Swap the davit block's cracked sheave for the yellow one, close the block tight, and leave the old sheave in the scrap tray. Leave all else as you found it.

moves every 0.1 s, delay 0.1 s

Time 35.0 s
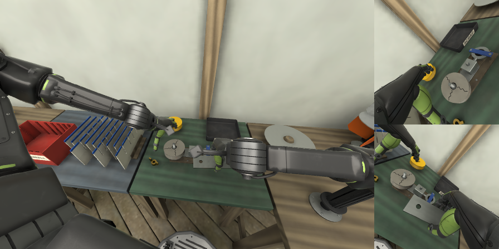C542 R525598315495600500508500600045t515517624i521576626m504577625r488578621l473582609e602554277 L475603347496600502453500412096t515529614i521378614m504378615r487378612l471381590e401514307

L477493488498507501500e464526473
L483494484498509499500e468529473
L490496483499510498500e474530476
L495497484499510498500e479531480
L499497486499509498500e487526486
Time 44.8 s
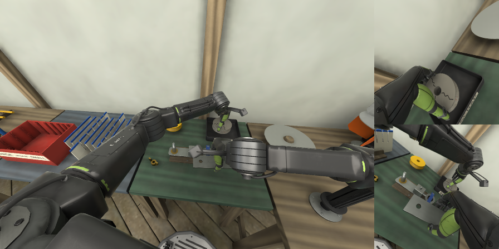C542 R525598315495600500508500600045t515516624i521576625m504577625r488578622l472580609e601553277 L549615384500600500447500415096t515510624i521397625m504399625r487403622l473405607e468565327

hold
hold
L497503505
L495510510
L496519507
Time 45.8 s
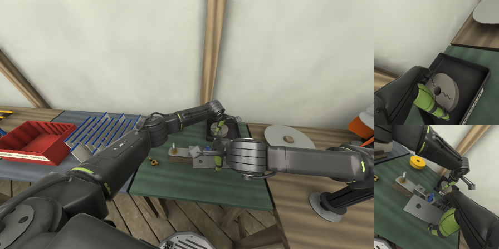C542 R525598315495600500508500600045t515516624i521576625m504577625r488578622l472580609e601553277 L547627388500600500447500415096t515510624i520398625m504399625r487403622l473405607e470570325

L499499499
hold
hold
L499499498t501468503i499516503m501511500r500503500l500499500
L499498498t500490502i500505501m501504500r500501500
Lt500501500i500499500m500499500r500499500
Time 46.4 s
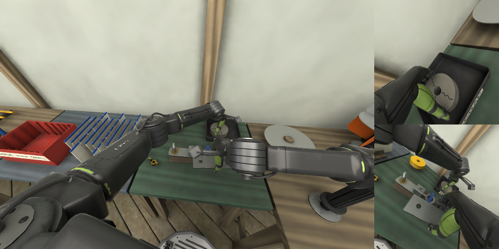C542 R525598315495600500508500600045t515516624i521576625m504577625r488578622l472580609e601553277 L547628388500600500447500415096t515510624i521397625m504399625r487403622l473405607e471570325

L499495499t500503499i500497499m500497500r500497500l500498499
L499486499t500504499i500496499m500495500r500496500l500496498
L499475499t500512494i500487493m500486494r501485495l500482489
L498465499t505517490i500485491m500485491r501481492l499479485
L494461499t501512492i500487492r501485493
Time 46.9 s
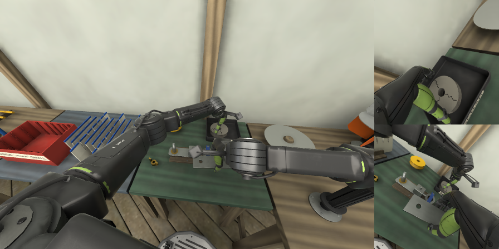C542 R525598315495600500508500600045t515516624i521576625m504577625r488578622l472580609e601553277 L547623388500600500447500415096t515517621i521390623m504392624r487397621l473398603e469568326

L479470501500499500500t503506495i500491493m500492495r500489494
L461484503500497500500t498501499i500497497r500494496l499497498e464494509
L451494504499496500500t500501500l500499499
L449497504499496500500t497500499r500498499
L450499504500496500500
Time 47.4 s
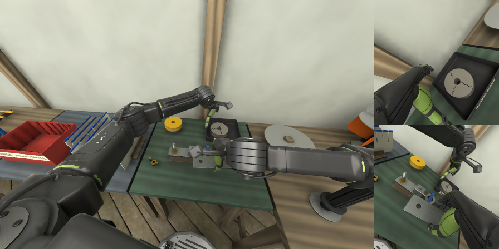C542 R525598315495600500508500600045t515516624i521576625m504577625r488578622l472580609e601553277 L531610389500600500451500413096t517529614i521378614m504378615r488378611l472382592e454563330

L451499504500497500500
L451500504499497500500
L451499504500496500500e462497494
L451499504500496500500
L451499504500497500500
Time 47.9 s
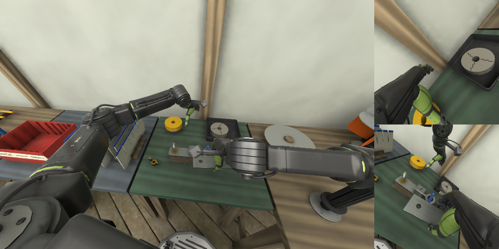C542 R525598315495600500508500600045t515516624i521576625m504577625r488578622l472580609e602553277 L504610392500600501457501410096t515529613i521378614m504378615r488377611l472383592e431564328

L453499503499497501500
L457499503499497501500
L466498503500497500500
L477498501
Rt499525495r501496499l500499500 L489499500500499500500
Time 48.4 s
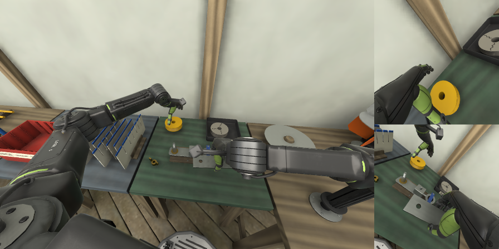C542 R525598315495600500508500600045t515516624i521576625m504577625r488578622l472580609e602553277 L482610395500600500462500408096t515529613i521378614m504378615r488377611l472383592e415563323

L496499499
hold
hold
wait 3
Rt501525495r500497499l500499500 L502498498
hold
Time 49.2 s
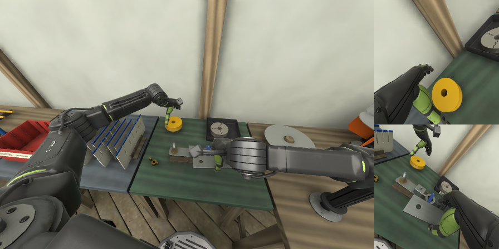C542 R525598315495600500508500600045t514516624i521575625m504577625r488578622l472579609e602553277 L480610395500600500462500407096t515529613i521378614m504378615r488377611l472382592e413563322

hold
hold
L500506500t500497502i500506504m500506504r500506504l500505505
L499514501
L499521501i500506504m500506504r500506504l500505505
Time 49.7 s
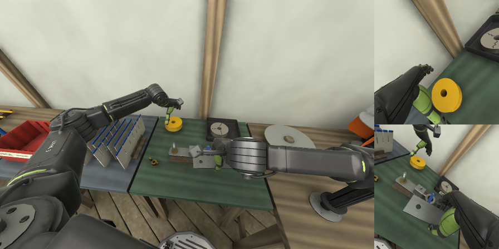C542 R525598315495600500508500600045t514516624i521575625m504577625r488578621l472578609e602553277 L480611395500600500462500407096t515528613i521379615m504379616r488378612l472383593e413563322

L499522501t500498501i500506503m500505503r500505503l500505504e503506500
Rt502525495r500497500l500499500 L499519500t500497502i500505503m500505503r500505503l500510507
L499513499t500497502i500505503m500505503r500505503l500504503
L500507498t500496503m500505503r500504503l500506504
Lt500496503i500504503m500505503r500504503l500504502
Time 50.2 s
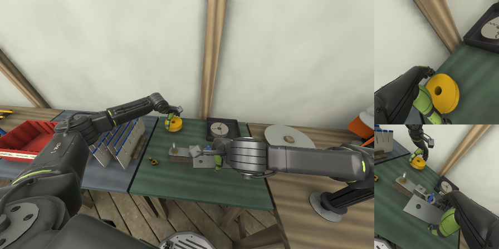C542 R525598315495600500508500600045t515516625i521575625m504577625r488578621l472577609e602553277 L479622396500600500462500407096t515523617i521389621m504388622r488387618l472395602e414567321

Lt500496502i500505502m500505502r500505503
Rm500493499l500499500 Lt500495503i500506503m500505502r500506502l500501501
Lt500494503m500505500r500507501l500498499
Lt500494503i500498499m500505500
Lt500493503m500505500r500504500l501500500
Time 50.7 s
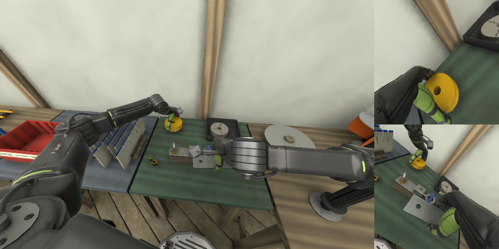C542 R525598315495600500508500600045t515516625i521576625m504577626r488578621l472576609e602553277 L479623396500600500462500407096t515516621i521394624m504396625r488395622l472398604e414567321

Rl500498500 Lm500505500r500504500
Lt500498500i500501500m500501500r500504500l500502501
Lt500485504i500509503m500504501l500504502
Lt501469505i500517504m500508501
Rl500498500 Lt501456503i500521504m500512500
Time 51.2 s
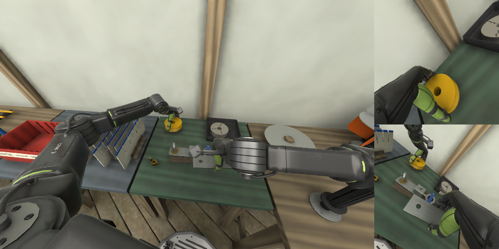C542 R525598315495600500508500600045t515516625i521576625m504577626r488578621l472575609e602553277 L479622396500600500462500407096t515514622i521395624m504399625r488401622l472399604e414567321

hold
L501499499t501459503i499522504m501513500r500506501l500501501
L501493499i499524504m501514500
L501485499
L500474499
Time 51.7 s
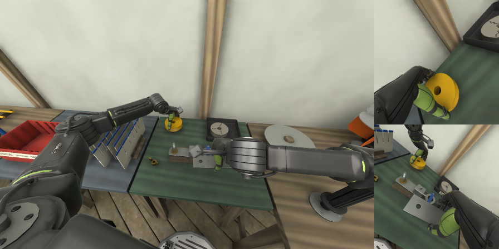C542 R525598315495600500508500600045t515516625i521576625m504577626r488578621l472573609e602553277 L479622396500600499462499407096t515510624i521396625m504399625r488402622l472402606e414567321

L501467496
L502467487
L503472476
L504475466
L505477460500501500500
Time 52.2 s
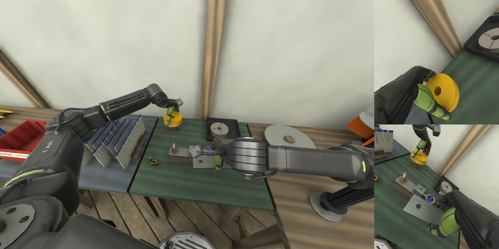C542 R525598315495600500508500600045t515516625i521576625m504577626r488578621l472573609e602553277 L480608391500600500462500407096t515511624i521397625m504400625r488403622l473404606e410562320

L505484455500502500500e484492491
L505492452500503500500e484494490
L505498452499503500500
L505499452499503500500t499459503i499521504r500504500
L505499454500504500500
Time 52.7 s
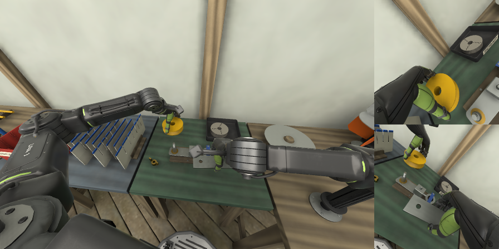C542 R525598315495600500508500600045t515516625i521576625m504577626r488578621l472573609e602553277 L482602368500600500459500409096t515511624i521397625m504400625r488403622l473404606e401559315

L505499457
L505500467499502500500
L503501478499502501500
L501501489
hold
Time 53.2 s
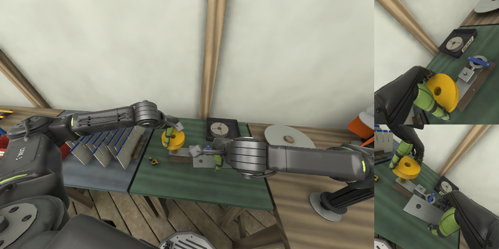C542 R526598315495600500508500600045t515516625i521576625m504577626r488578621l472573609e602553277 L484602349500600500455500411096t515511623i521397625m504400625r487403622l473404606e397560312

Lt500460503r501505501
hold
L501499498
L503504498
L504511499
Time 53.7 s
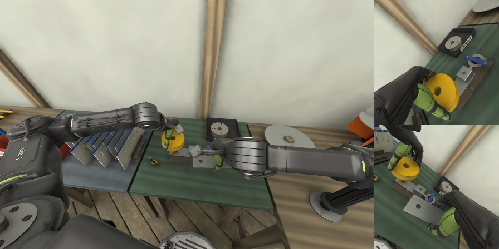C542 R526598315495600500508500600045t515516625i521576625m504577626r488578621l472573609e602553277 L484603348500600500454500411096t515511623i521397625m504400625r488403622l473404606e397560312

L503515499
L501517499
L500518499
L500518498
L501516498e500504499
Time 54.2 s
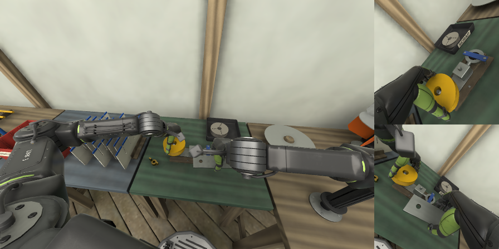C542 R525598315495600500508500600045t515516625i521576625m504577626r488578621l472573609e602553277 L485612348500600500454499411096t515511623i521397625m504400625r488403622l473404606e398564312

L501515499e501503500
L501512499
L501509498
L501504498
hold
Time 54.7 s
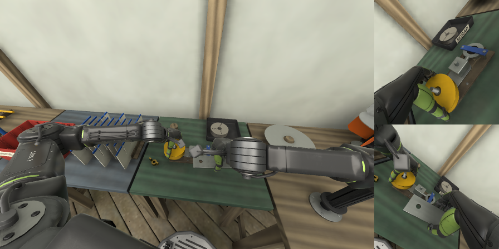C542 R526598315495600500508500600045t515516625i521576625m504577626r488578621l472573609e602553277 L485620348500600500454500411096t514511623i521397625m503400625r488403622l473404606e398566311

hold
Lt501470504i499516503m501509500r500503500
L502496498t500490502i500505501m500503500r500501500l500499500
L501488498t500501500i500499500m500499500r500499500
L500478498t500503498i500496499m500497500r500497500l500497499
L495469495501501500500t501505497i500495497m500495500l500496498
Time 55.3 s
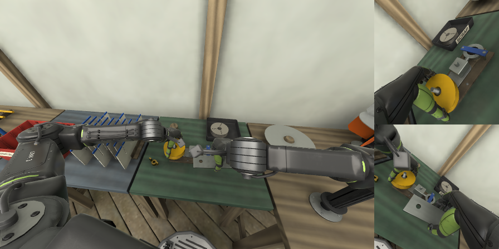C542 R526598315495600500508500600045t515516625i521576625m504577626r488578621l472573609e602553277 L485618348500600500454500411096t513512623i521396625m503399625r488402622l472403606e398566311

L488468491500502500500t501506497i500493497m500488497r500487497l500490494
L486474490500502500500i500494497m501490497r500488496
L488483492500502500500m501494497r500490497l500492495
L493491495t501501500
hold
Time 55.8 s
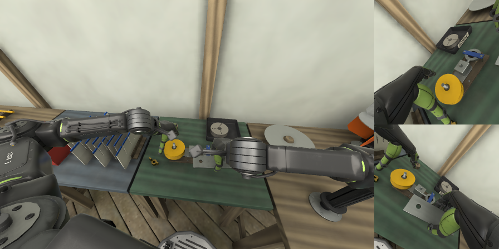C542 R526598315495600500508500600045t515516625i521576625m504577626r488578621l472573609e602553277 L479606345500600500452500412096t514518620i521392623m504388622r487389619l473395602e392559307

hold
Ll499497498
Lt500500499
Ll499496498
R497499503 L496499496t500489504i500512502m500510503r500512503l499510506
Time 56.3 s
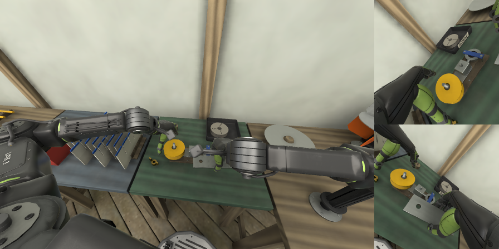C542 R526598315495600500508500600045t515516625i521576625m504577626r488578621l472573609e602553277 L479605344500600500451500413096t515518620i521392623m504387622r487387619l473393600e392559307

R489502511500501500500 L486501492500501500500i500513502m500512503r500513503l500512507
R480505521500503501500 L474503487m500511503l500510506
R471508530500504501500 L463504482500502500500t500494501i501511500m500510501r500512501l501509504
R466510536501504501500 L462511480t500495501i501512500m500513501r500513500l500511503
R464510538501504501500 L471525484500501500500i500512500m500512500r500512500l500511502
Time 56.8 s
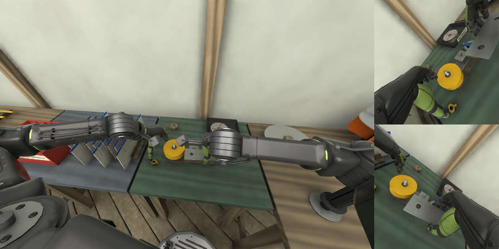C542 R516601326495600500512501599045t515516625i521576625m504577626r488578621l472573609e593555283 L466607339500600500450500414084t515506624i521410626m504403625r488405622l472407608e383554296

R467510537501504501500 L483532490500501500500t500489500i500510500m500512500r500511500l500509501
R471510534501503501500 L493529495t500489500i500505500m500512500r500511500l500505500
R477509527501502501500 L499519498t500490500i500504500m500506500r500505500l500504500
R483507519e476508505 L502508498t500490500m500505500r500504500
R489505511 Lt500499500i500501500m500501500r500502500
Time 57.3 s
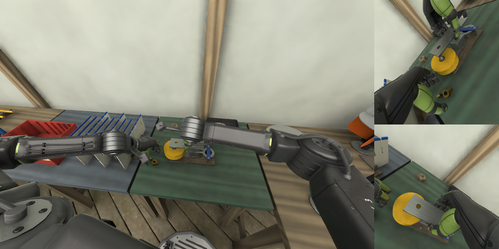C542 R500608344494600500517501599045t515516625i521576625m504577626r488578621l472573609e573558292 L460621335500600500449500414057t515493625i521422626m504420625r488420622l473419609e378552288

R495501504 Lt500493499i500505499m500504499
Lt500498500i500501500m500502500
Lt500495500i500499500
Lt500491499i500502500m500502500
Lt501479497i500510499m500506499
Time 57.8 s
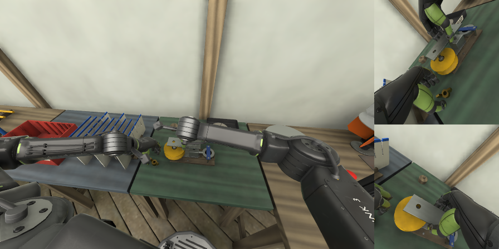C542 R498609347493600501517500599045t515516625i521576625m504577626r488578621l472573609e569560293 L460621335500600500449500414048t515486625i521423625m504423625r488422622l472420609e378553288

L500500499t499500500i500499500m500499500
R501498499 L500505499500501500500m500498500
R501499499t502525494m500492498r499498500l500499500 L499512498500502500500
R501501499 L500516498500502500500t500504500
R500502499 L500517498
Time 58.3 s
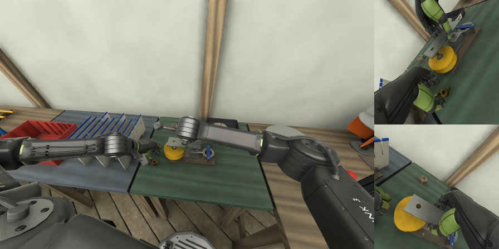C542 R498610347493600501517500599045t516517625i521576625m504577626r487578622l472572609e569560292 L459625335500600500447500415045t514483624i521423625m504423625r488422622l472420609e378553288

R500502499500500500500 L501515499
R500502499 L501513499
R501503498 L500508499
R501504498
L501499498
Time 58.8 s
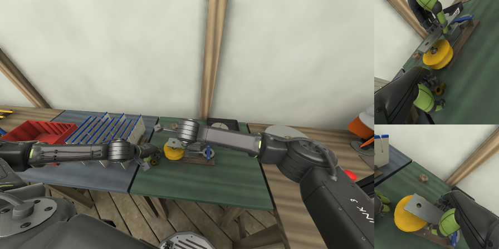C542 R498612347493600501517500599045t516517624i521576625m504577626r487578622l472572609e569561292 L459632335500600500447500415046t515484624i521423625m504423625r488422622l472420609e379556290

hold
Rt500524495r501497500l500501500
hold
R500498499500500499500
R500495499499499496500
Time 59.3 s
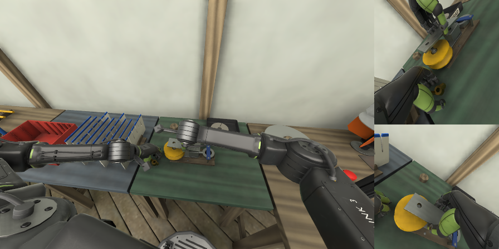C542 R498613347493600501517500599045t516517625i521576625m504577626r487578622l472573609e569562292 L459632335500600500447500415046t515484624i521423625m504423625r488422622l472420609e379556290

R499490499499499492500
R499491499500499494500
Rt499525494l501499500
R502500499
R502501499500500500500
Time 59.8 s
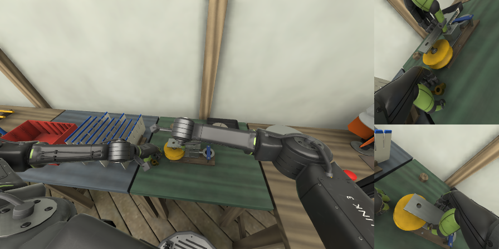C542 R498611347501600500516500599045t516517624i521576625m504577626r488578622l472572609e566559293 L460632335500600500447500415046t515484624i521423625m504423625r488422622l472420609e380556290

R501503499
R500504499
hold
hold
hold
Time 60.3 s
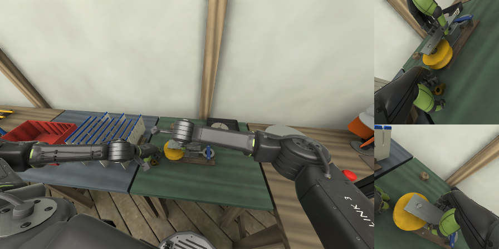C542 R498614347502600500516500599045t515517624i521576625m504577626r488578622l473572609e565560293 L460632335500600500447500415046t515484624i521423625m504423625r488422622l472420609e379556290

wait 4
R501502498
R501506498
R500509498
R500508498
R500506498
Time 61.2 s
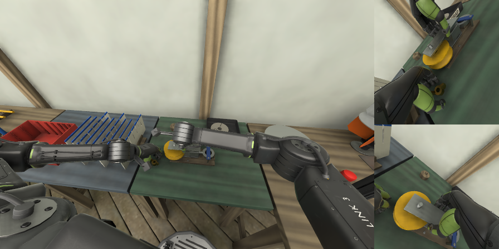C542 R498616347502600500516500599045t515517624i521576625m504577626r488578622l473572609e565561293 L460632335500600500447500415046t515484624i521423625m504423625r488422622l472420609e379556290

R501503499
hold
hold
R501500498t500513498i500493499m500496499r500498500 Lt500495500i500505500m500504500r500505500l500505500
Rt500499500i500499500m500499500r500499500
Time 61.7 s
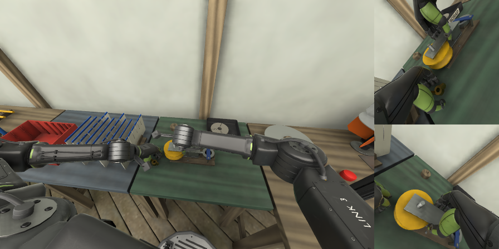C542 R498619347502600500516500599045t515517624i521576625m504577626r488578622l473572609e565562293 L460632335500600500447500415046t515483624i521423625m504423625r488422622l472420609e379556290

Rt500498500i500502500m500502500r500502500l500502500 Lt500495500i500505500m500504500r500505500l500505500
R500498499t500496500i500504500m500504500r500505500l500505500 Lt500496500i500505500m500504500r500505500l500505500
R500489499t500491500i500511500m500511500r500511500l500515500 Lt500496500i500505500m500504500r500505500l500505500
R501478499t500485500i500515500m500514500r500513500l500520498 Lt500496500i500505500m500504500r500505500l500505500
R505470499t500489500i500511500m500510500 Lt500496500i500505500m500504500r500505500l500505500
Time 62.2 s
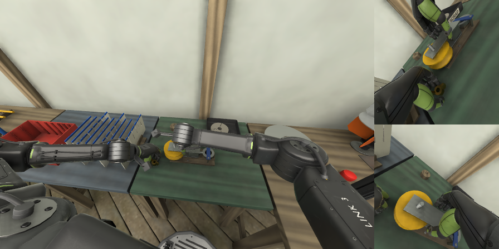C542 R498616347502600500516500599060t515509625i521584626m504585626r487586622l473582610e565562293 L460632335500600500447500415031t515476624i521432625m504430625r488431622l472429609e379556290

R511467499t500495500r500504499e511486500 Lt500496500i500505500m500504500r500505500l500505500
R524468499 Lt500496500i500505500m500504500r500505500l500505500
R536471498 Lt500496500i500505500m500504500r500505500l500505500
R545475496 Lt500501500i500500499m500504500r500505500l500505500
R548480492500499501500 Li500499500m500504501r500505500l500505500
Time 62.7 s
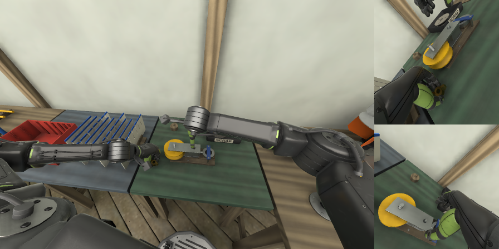C542 R510600346501600500515500599076t515501625i521592626m504592626r487592621l473594607e575553292 L460632335500600500447500415022t515473625i521437626m504436625r488438622l472437609e379556290

R548485490500498501500 Lm500504501r500505500l500505500
R545488489500498501500 Lm500505500r500505500l500506500
R536491491e531499482 Lt500493499i500503499m500501499r500500499l501500500
R525493493500499500500e520501487 L500497499t501487497i500505498m500501498r500499500e501498501
R512496496 L501488500
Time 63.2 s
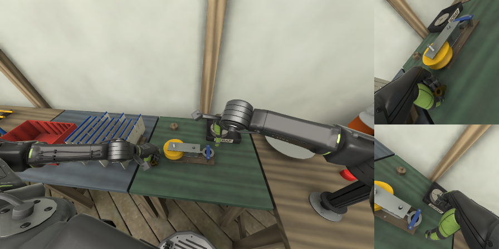C542 R531593342500600500513500599076t515501625i521592626m504592626r487592621l473594607e596549282 L459631335500600500447500415022t515474625i521436626m504440626r488445622l472443609e379556290

R504498499 L502477501i499505499m500503499l500499500
L504465501t500490497i499507498m500505498
L506455501t500488497i499508498
L511452503500499500500t500486496i500509497m500506497
L517456507t501484495i500510497
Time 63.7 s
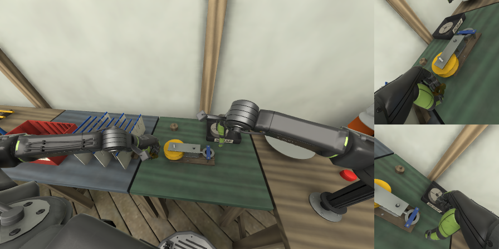C542 R534593342500600500512500599076t515501625i521592626m504592626r487592621l473594607e599550280 L461618336500600500447500415018t515470624i521436625m504438625r488443622l473441609e378552288

R501499499 L528470514500497500500t501482495i499511497m500507498
L538485519500496501500i499510497
L542495521500496501500i499511497e537517546
L539499519500496500500m501508497e535512538
L527503512501497500500
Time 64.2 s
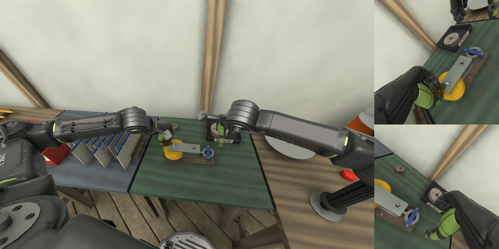C542 R534593342500600500513500599076t515501625i521592626m504592626r487592621l473594607e599550280 L478605345500600499452499412017t515470624i521436625m503438626r488443622l473441609e390558305

L514507505501498500500
L505505501
hold
hold
L501499499
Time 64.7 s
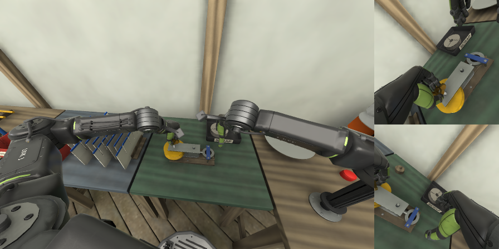C542 R534593341500600500513500599076t515501625i521592626m504592626r487592621l473594607e599550280 L484607348500600500454500411017t515470624i521437625m504439626r488443622l473441609e397561312

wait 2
L501501499
L501504500
L501506500
L501507499
L501508499t500482494
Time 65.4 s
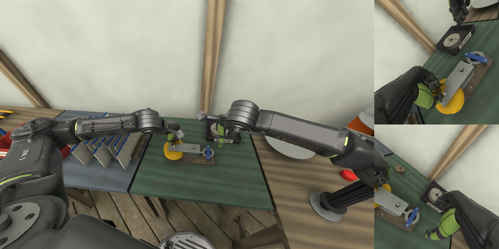C542 R534593341500600500513500599076t515501625i521592626m504592626r487592621l473594607e599550280 L484609348500600500454500411017t515470624i521437625m504439626r488443622l473441609e398562312

L500507499
L500504499
hold
hold
L499498497t500486496i499507498m501505498
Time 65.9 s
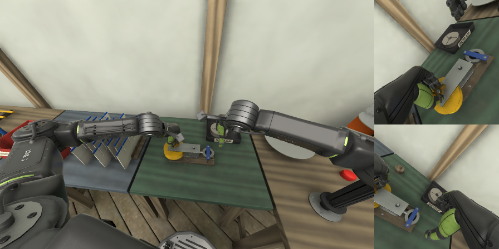C542 R534593342500600500513500599076t515501625i521592626m504592626r487592621l473594607e599550280 L484613348500600500454500411017t515471624i521438625m504439626r488443622l473441609e398563312

L498497494t500495499i500503499m500502499
L498496495t500502500i500499500m500499500r500499500l500499500
L500495498t500504500i500498499m500498499r500496500l500496500
L501495499t500507500i500497499m500497499r500495500l500494500
L501495501t500516500i499485499m500487499r500481500l500481500
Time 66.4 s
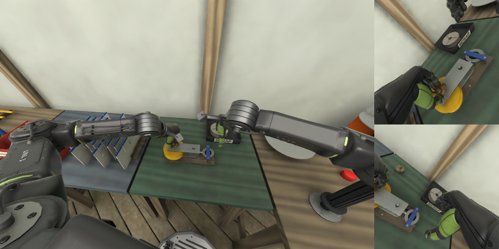C542 R533593341500600500513500599076t515501625i521592626m504592626r487592621l473594607e599550280 L484612347500600500454500411023t515472624i521434625m504436626r488440622l473438609e397563311

L497497505t500515500i499481499m500480499l500482500
L493498510i500487500m500485500l500486500
L493499516500501500500i500496500r500491499l500492499
L497499522m500499500l500495500
L507499525500501500500
